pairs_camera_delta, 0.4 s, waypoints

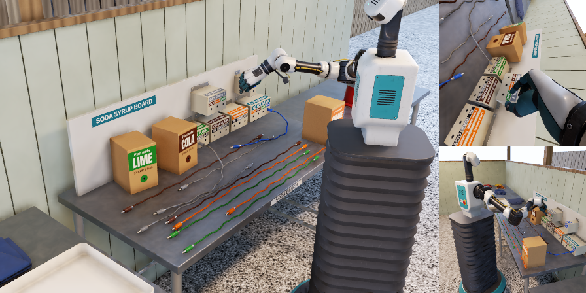R 115 -260 2274, -42 48 77, -76 28 -59, 10, tips 15 29 124, 15 65 125, 6 44 74, -10 40 66, -22 39 60. Base. Camera 1053, 1 -90 -44

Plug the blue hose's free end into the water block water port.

position x=+2 y=+39 z=+16 rotation rx=-15.7 ry=+15.5 rz=+10.6 grip=-1 thumb thumb_x=+0 thumb_y=+0 thumb_z=+0 index index_x=+0 index_y=+0 index_z=+0 middle middle_x=+0 middle_y=+1 middle_z=-1 ring ring_x=+0 ring_y=+0 ring_z=-1 little little_x=+0 little_y=+0 little_z=+0 | base forward=+0 left=+0 turn_left=+0.0
